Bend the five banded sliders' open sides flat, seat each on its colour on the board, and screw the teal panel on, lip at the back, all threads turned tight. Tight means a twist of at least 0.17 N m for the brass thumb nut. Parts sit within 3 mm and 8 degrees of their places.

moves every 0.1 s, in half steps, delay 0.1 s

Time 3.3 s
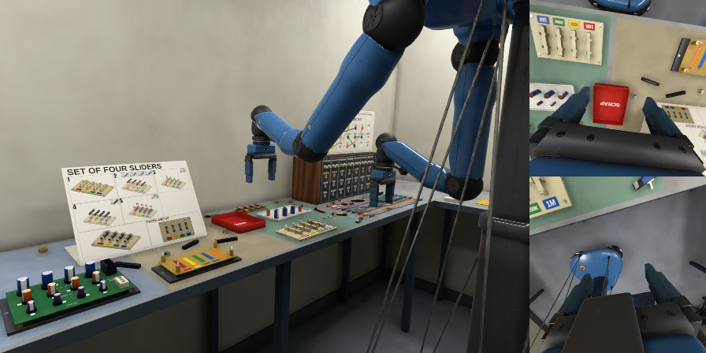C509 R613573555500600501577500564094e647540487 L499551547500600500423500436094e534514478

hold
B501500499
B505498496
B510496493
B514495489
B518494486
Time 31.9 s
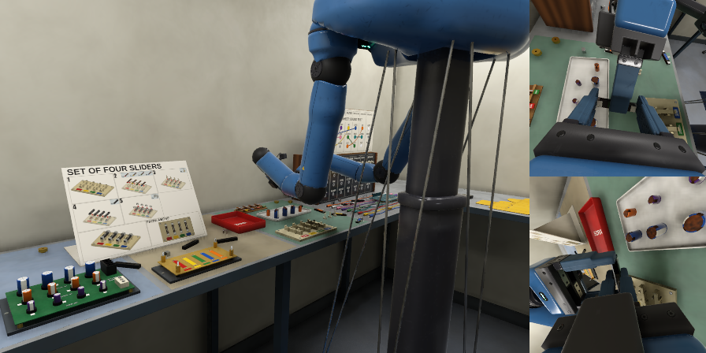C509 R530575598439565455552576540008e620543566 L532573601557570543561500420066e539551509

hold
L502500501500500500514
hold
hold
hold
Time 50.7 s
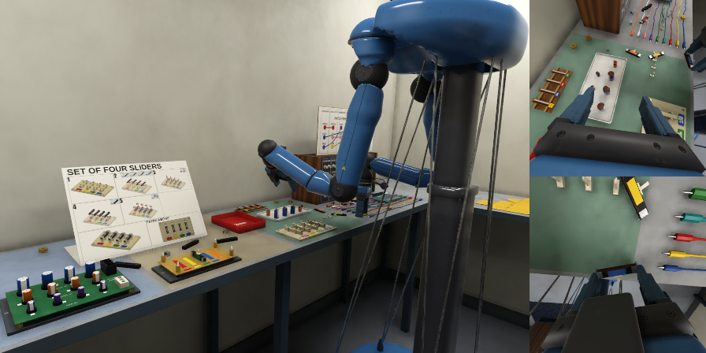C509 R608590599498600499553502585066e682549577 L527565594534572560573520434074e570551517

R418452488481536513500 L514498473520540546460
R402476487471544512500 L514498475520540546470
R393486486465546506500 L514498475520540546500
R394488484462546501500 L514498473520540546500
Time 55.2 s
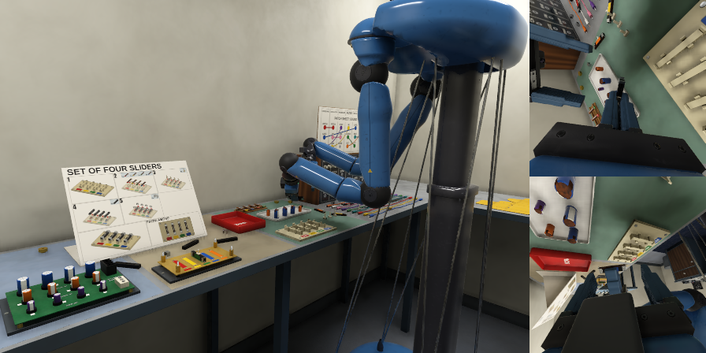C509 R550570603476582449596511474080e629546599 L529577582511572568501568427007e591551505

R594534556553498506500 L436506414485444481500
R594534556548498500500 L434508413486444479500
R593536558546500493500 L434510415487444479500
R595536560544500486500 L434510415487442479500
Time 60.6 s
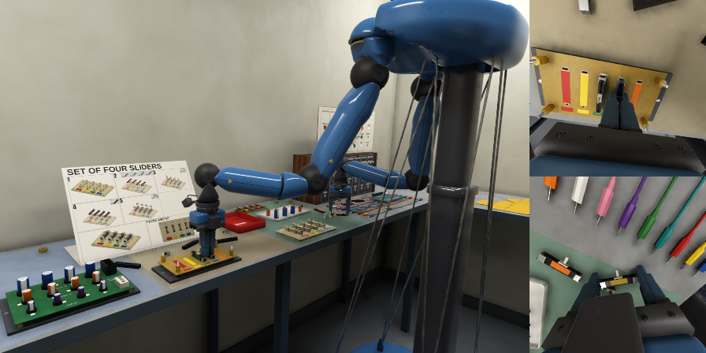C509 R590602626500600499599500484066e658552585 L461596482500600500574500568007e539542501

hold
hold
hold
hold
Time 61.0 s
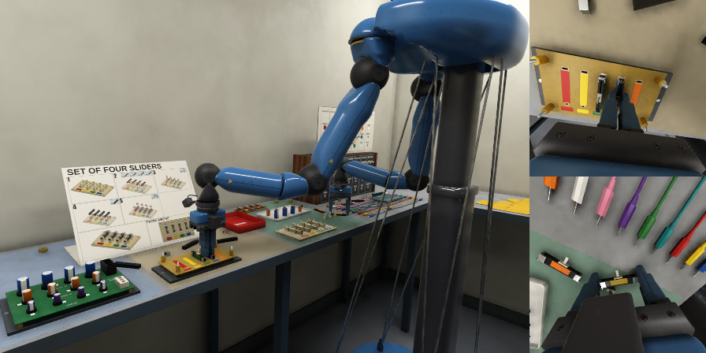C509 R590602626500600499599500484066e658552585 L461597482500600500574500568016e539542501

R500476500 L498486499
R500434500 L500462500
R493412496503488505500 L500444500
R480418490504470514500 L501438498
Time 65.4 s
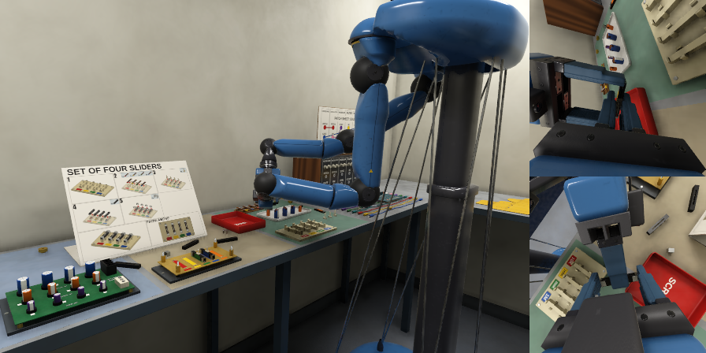C509 R505574558498587451400500504066e585515586 L504576561503549587499587451008e582552511

R501502498500500500514
hold
hold
hold
hold
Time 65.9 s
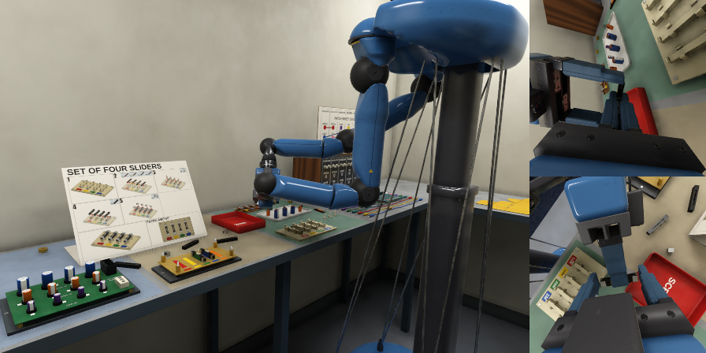C509 R505574558498587451400500504080e585515585 L504576561503549587499587451007e582552511

hold
R501494504
R502462521
R506436544500502500500 L495502494499496498500
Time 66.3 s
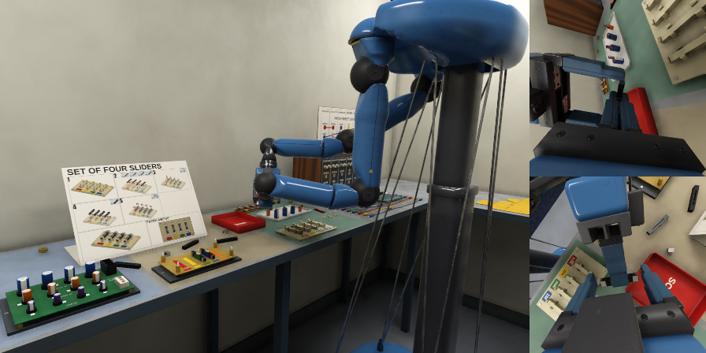C509 R505571559498587451400500504080e586515586 L504576561503549587499587451007e582552511

R529458563505512497497 L474504467493476488500
R557500574511524493500 L455506436487454475500
R568520577513528491500 L446508423485446468500
R570520578513528491500 L443508420485444468500
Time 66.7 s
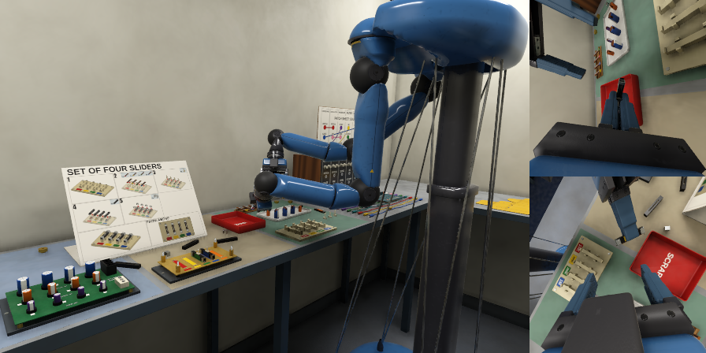C509 R517567577494591458402503522077e597527591 L494577547485558580533579449007e582552511

R568520577514528490500 L443510418485444468500
R568522579516528490500 L443510418485444468500
R568522579516528490500 L443510418485444468500
R568522579513528491500 L446510417485444468500
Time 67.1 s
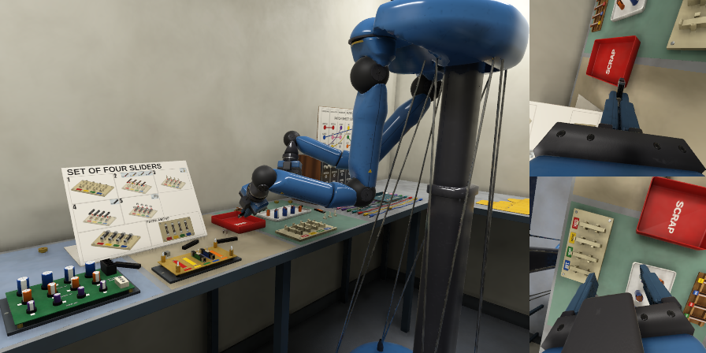C509 R530571592492595469409506540077e610537595 L483579531471570565566564461007e577552510

R568522579514528494500 L447508415485444468500
R568520579516528496500 L448508415485444468500
R568520579515528498500 L450510416485446468500
R568520579516530496500 L452510416485446468500
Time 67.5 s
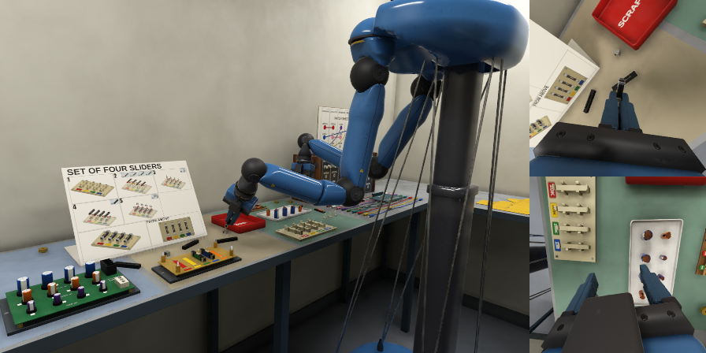C509 R545576610489598481420502560077e623544597 L472582512467584543590541489007e566551507

R568520579516530495500 L452508416485444468500
R568518579514528494500 L452508416485444468500
R568518577513528491500 L454508417485446468500
R568522577514528490500 L456506418485446468500
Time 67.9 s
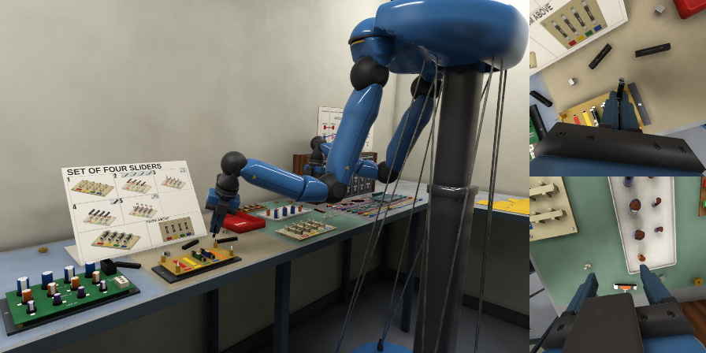C509 R560580627490599494435498576077e634547597 L461584494476595520595519526007e550546503

R563530569510526486500 L456506418485444468500
R554540556505522483500 L457508420485446468500
R532554533503512489500 L462518432485454473500
R511558512501504496500 L470530447490462478500
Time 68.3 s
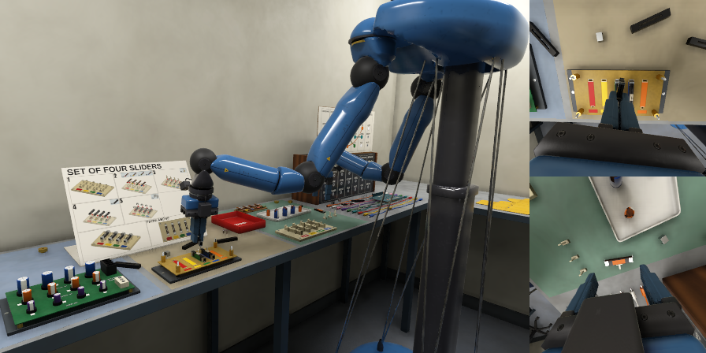C509 R572591640500600500448500585077e638548598 L451587475497600502577501563007e531536497

R503536503 L485542468493478488500
R500510500 L497544491
L502530501
hold
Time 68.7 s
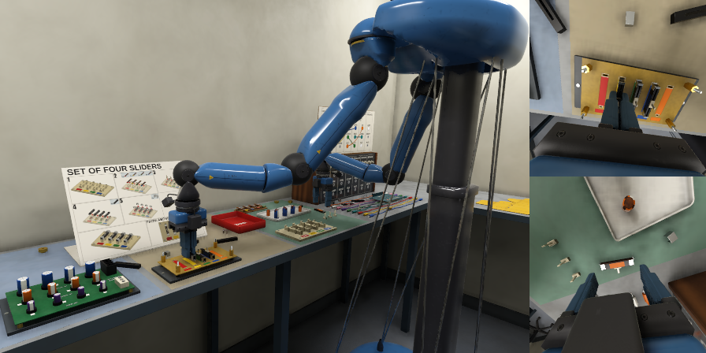C509 R572594640500600500448500586077e638549598 L450595472500600500573500568007e526532495

hold
hold
R500510500 L502504501
R500522500 L502508499
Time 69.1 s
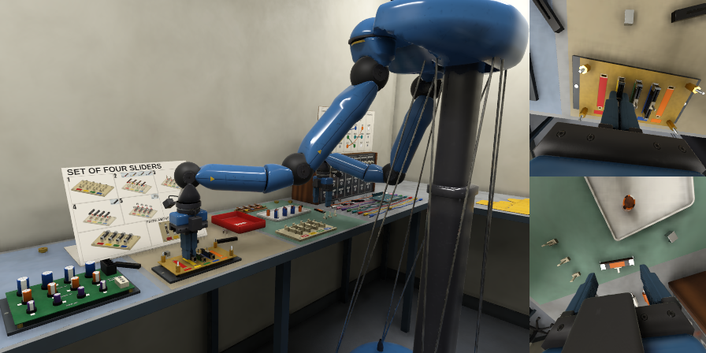C509 R572595640500600500448500585077e639549597 L450595472500600500574500568007e526533495

R502526501 L502508499500498500500
R502524501502502501500 L502506501
R502524501 L500506500
R502522501 L500508500
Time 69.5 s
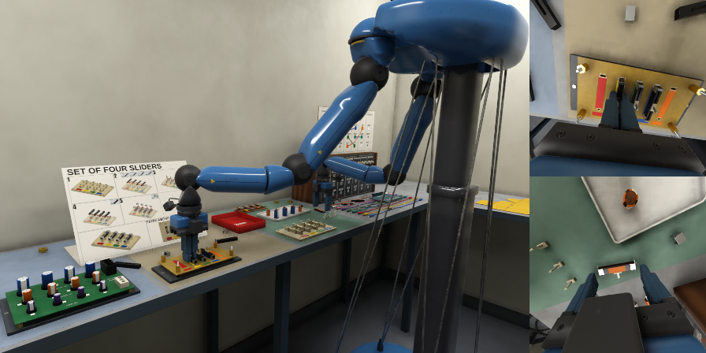C509 R572601640500600500449500586077e639549597 L450597472500600500573500568008e526533495

R502514501
hold
hold
R501498498500500500460
R500498500501500498460
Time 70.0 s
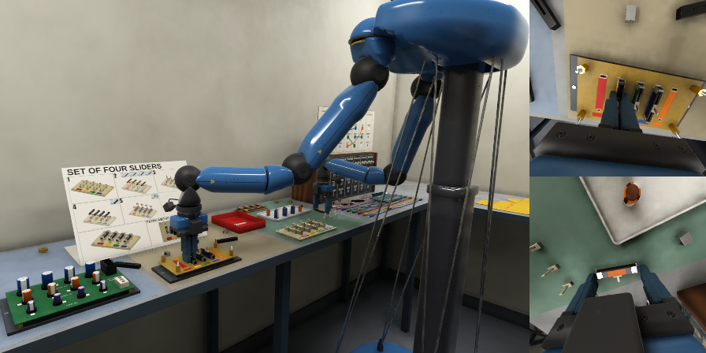C509 R572602640500600500449499586077e640549597 L450597472500600499573500568007e526533495

R500500500501500498460
R498500499
R500500500500500500460
R500498500500500500490
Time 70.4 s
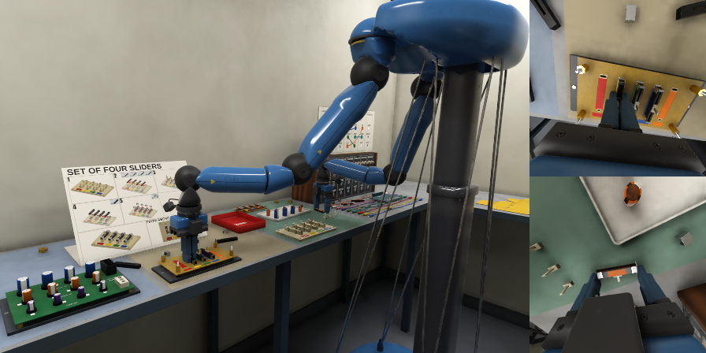C509 R572602640501600501449500586066e639549597 L450597472500600499573500568007e526533495

R500498500500500500490
R498500499500500500490
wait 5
L502504501502500501510
L502504501502500501509
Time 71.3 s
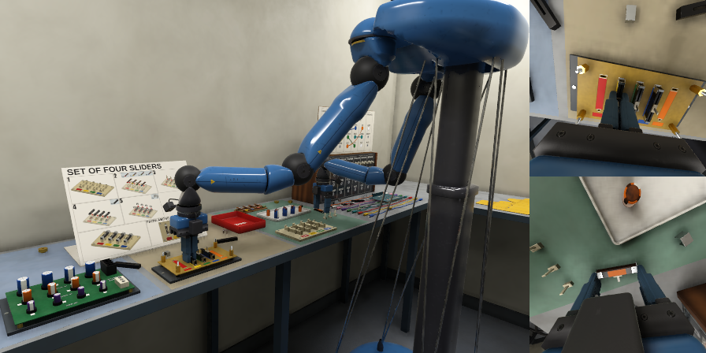C509 R572602640501600501449500586066e639549597 L450597472500600500573500568007e526533495

hold
hold
hold
hold
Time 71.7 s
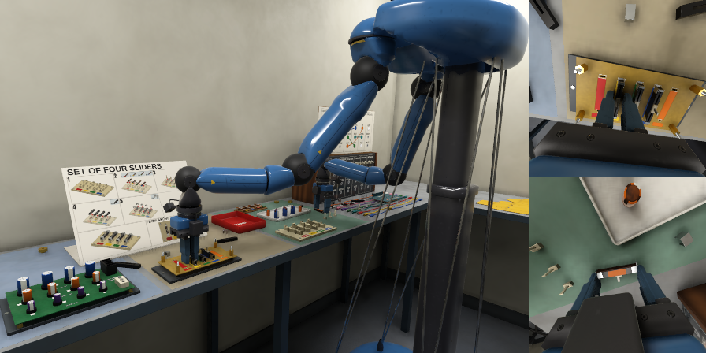C509 R572602640501600501449500586066e639549597 L450598472500600500573500568016e527533495

R500476500 L500486500
R500436500 L500462500
R492414493501508502500 L500440500
R477416480500524506500 L500432500
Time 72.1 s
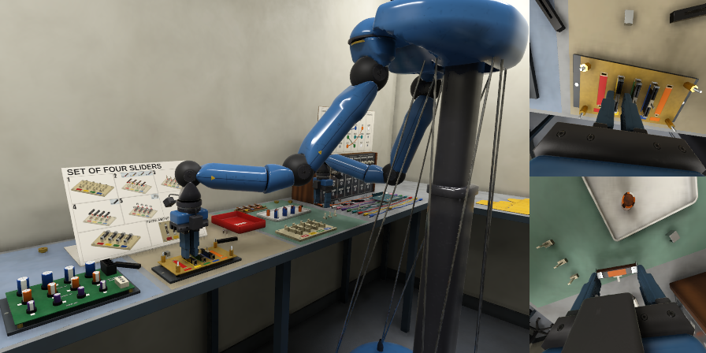C509 R571591639499600501451499587066e638549597 L450590472500600500573500568016e527533495

R460436467498540508500 L511442520503514505506
R446466456492552506500 L533466558506536514500
R440486450486560504500 L547484585509550519500
R439492448480560502500 L552486595510554522500
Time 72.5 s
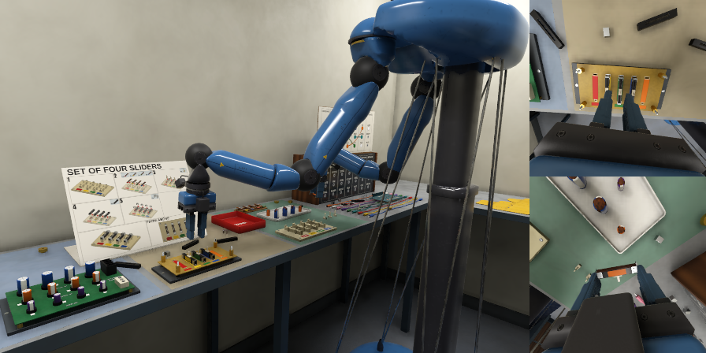C509 R560581630495600497487502599066e632547598 L456581483491599505586505550022e537540500

R441492447475558499500 L552484595510554522500
R444490445472558496500 L554486596510556522500
R445490446471556491500 L554486596510556522500
R447492448469554486500 L552486595510554522500
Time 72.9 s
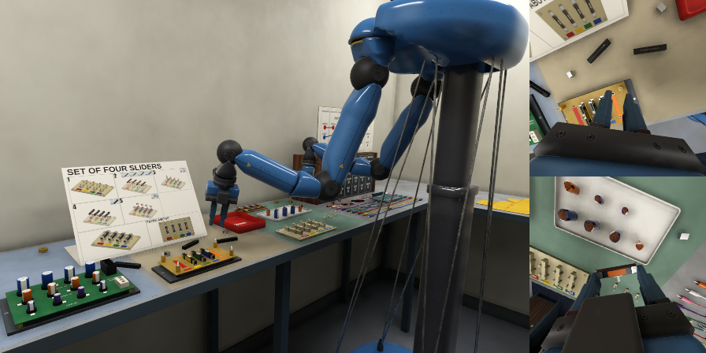C509 R547580618494598480531521593066e622543600 L468577504479596518597519512022e554548506

R448490451468552480500 L552486595513556521500
R454490452468548476500 L556486597513556521500
R459490456469546470500 L556484597510554522500
R462490459471544464500 L556482597510554522500
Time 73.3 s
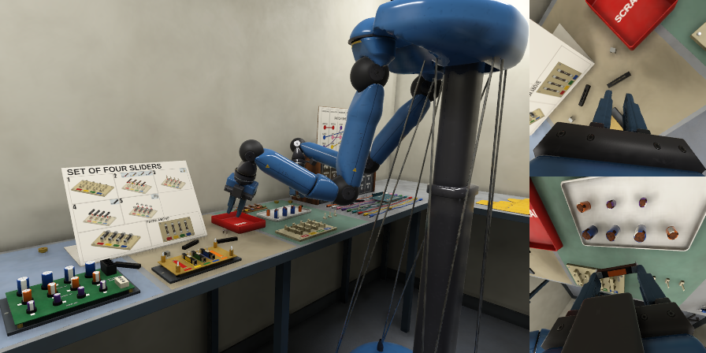C509 R536577606502590456571530564066e610535603 L482573528475589537588538470022e569551510

R467490463472540460500 L557484595512556522500
R471490466474536456500 L557484595512556522500
R465490464477540459500 L559484595512556522500
R453488456483548468500 L559484595510556522500
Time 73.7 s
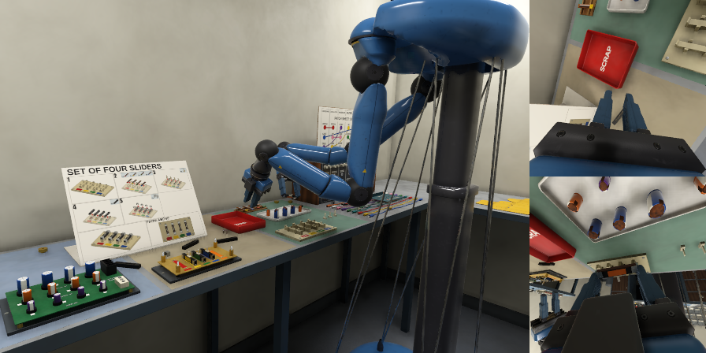C509 R527575598512577437593513533066e597523608 L494570549480582554560554441022e579552511

R444490451487554475500 L559482593510554522500
R442490451486558477500 L561482594513554521500
R455492463488546484500 L562484592513556521500
R477496485496522493500 L562482592512556522500
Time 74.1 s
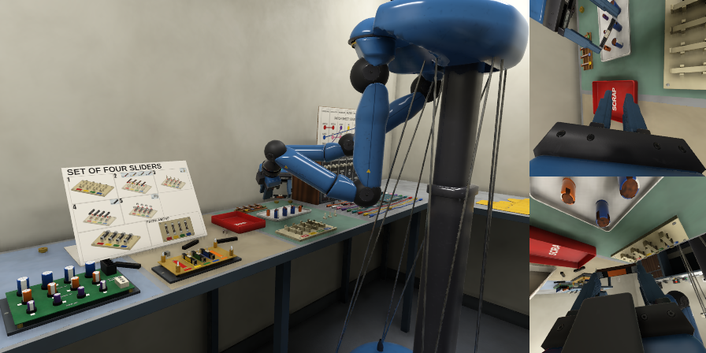C509 R517573589499570429600500499066e593519606 L506566567491575565528565429022e584552510

L556494592511548520500
L543514591508538515500
R502500501 L529520569505526510500
L511512533
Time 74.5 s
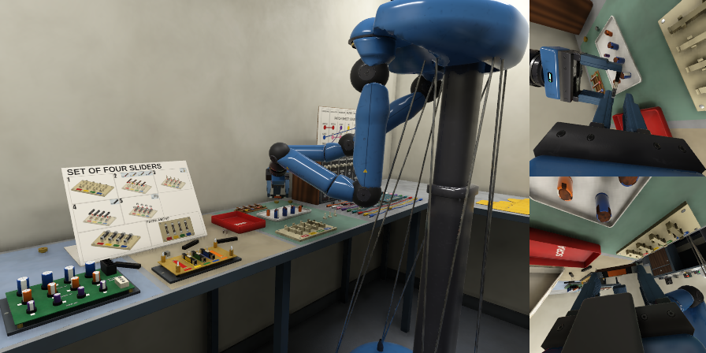C509 R516573589498570429600499497066e593520606 L516568586502571570497570429022e583552510

hold
hold
hold
hold
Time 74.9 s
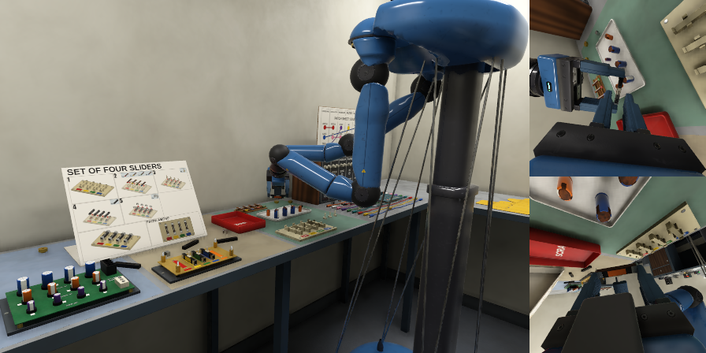C509 R517573589498570429600499497066e593520606 L516568586502571571497571429022e582552510

hold
hold
hold
L502512513
L502526528498500499500
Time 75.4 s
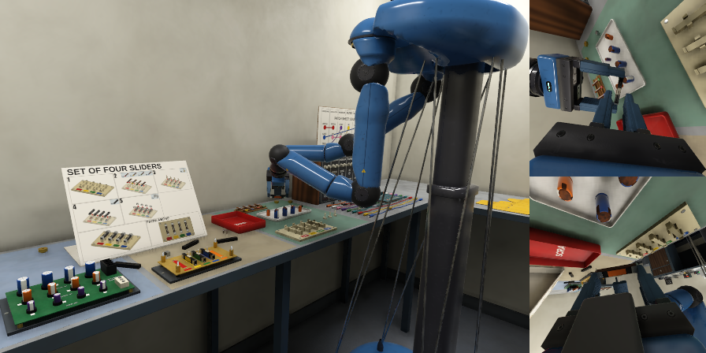C509 R517573589498570429600499497066e593520606 L516570588502571571498571429022e582552510

L499532531
L499530529498500499478
L500518519
hold
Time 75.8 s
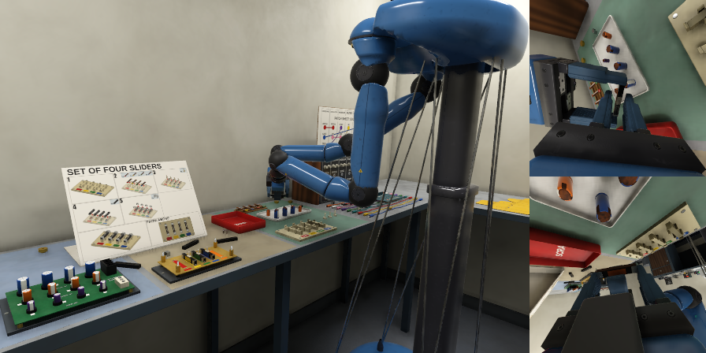C509 R516573589498570429600499497066e593520606 L516575593503572570498570428022e581552511

L501500498
hold
hold
R500500500500500500514
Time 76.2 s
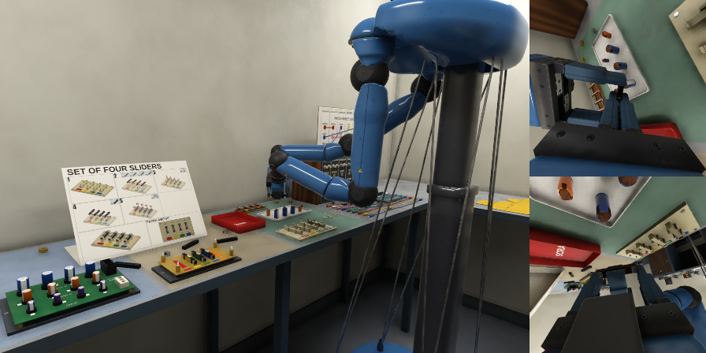C509 R517573589498570429600499497066e593520606 L516576593503572570498570428008e581552511

hold
hold
hold
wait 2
R501496504
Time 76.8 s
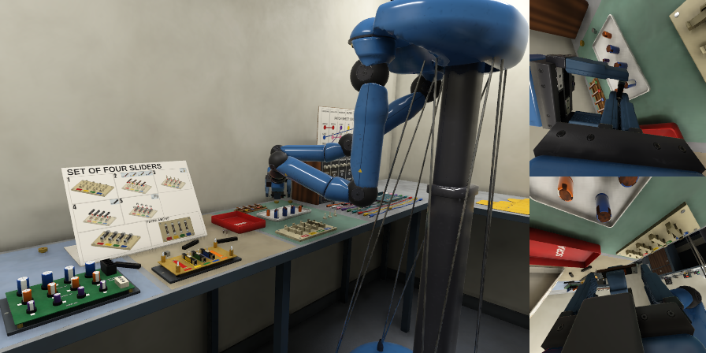C509 R517573589498570429600499497080e593519606 L516575593503572570498570428008e581552511

R501470530
R507446559 L496500493498496499500
R537466570508496502497 L479504460495474490500
R568502565515492505497 L460506425491452481500
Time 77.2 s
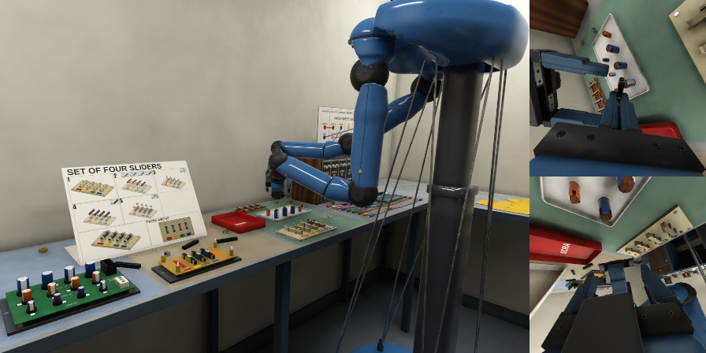C509 R518566598498571430600500497080e595520610 L515575591501572569502569428008e582552510

R574516558524492518500 L454506411490446478500
R569516556531492528500 L454508411489448480500
R570516559534492531500 L454508411489446480500
R573518564536494528500 L453510406488442478500
